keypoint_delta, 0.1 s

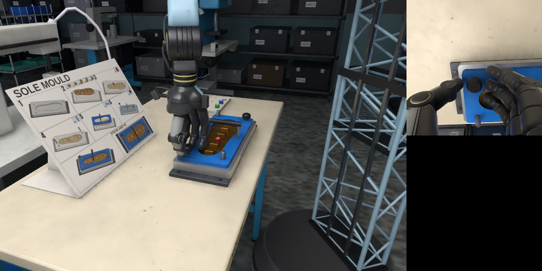R -47 378 763, 0 100 0, 42 0 91, 40, tips 0 -33 176, 30 30 178, 0 31 179, -30 30 178. Camera 454, 0 42 91, 100 0 0

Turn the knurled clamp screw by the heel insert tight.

R500500500505500510496500490t500506499i500495500m500494499r500495500
